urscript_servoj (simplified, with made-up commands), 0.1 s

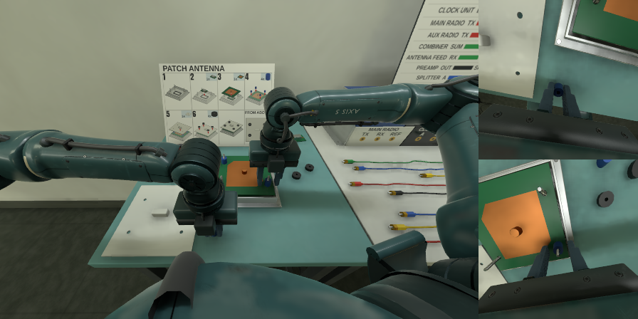R joints 103 51 -98 124 -82 87 -92, 364 -180 857, 0 0 -100, -27 -96 0, 36. L joints 94 13 -93 121 93 -86 92, 283 -12 827, 0 0 -100, -27 -96 0, 17. Torso joints 259. Base. Head -16 42. Camera 110 -23 1194, 71 -21 -67, -28 -96 0
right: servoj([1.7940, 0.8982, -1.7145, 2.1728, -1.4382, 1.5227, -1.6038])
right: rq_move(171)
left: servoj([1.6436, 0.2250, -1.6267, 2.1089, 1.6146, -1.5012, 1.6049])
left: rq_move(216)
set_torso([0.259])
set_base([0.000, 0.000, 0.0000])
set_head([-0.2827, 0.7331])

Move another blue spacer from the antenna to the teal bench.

right: servoj([1.7871, 0.8998, -1.7174, 2.1745, -1.4466, 1.5166, -1.6042])
left: servoj([1.6241, 0.2244, -1.6492, 2.1103, 1.5824, -1.4864, 1.6069])
left: rq_move(227)
set_head([-0.2802, 0.7326])
